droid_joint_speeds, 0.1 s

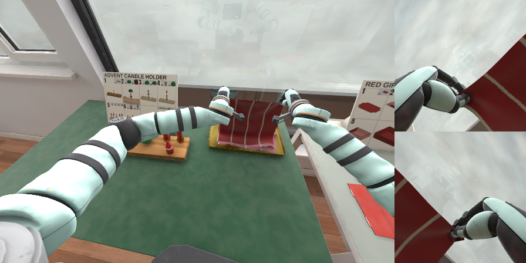R joints 60 41 -41 83 16 -50 73, 730 -172 219, 64 6 -76, 76 7 65, 0, tips 12 36 105, 19 40 105, 4 43 106. L joints 76 31 -65 80 19 -80 108, 710 63 217, 65 6 -76, -76 -7 -65, 0, tips 17 -39 102, 19 -47 106, 4 -38 101. Torso joints 223. Base. Head 15 38. Camera 156 22 587, 66 21 -72, 26 -97 -4

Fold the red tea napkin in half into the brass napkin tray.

[0.05, -0.14, -0.05, -0.35, -0.19, 0.26, -0.02, 1.00, 0.000, 0.000, 0.000, 0.000, 0.000, 0.000, 0.000, 0.000, 0.000, 0.00, -0.10, -0.07, -0.30, -0.16, 0.26, 0.02, 1.00, 0.000, 0.000, 0.000, 0.000, 0.000, 0.000, 0.000, 0.000, 0.000, 0.000, 0.000, 0.000, 0.00, 0.00, 0.00]
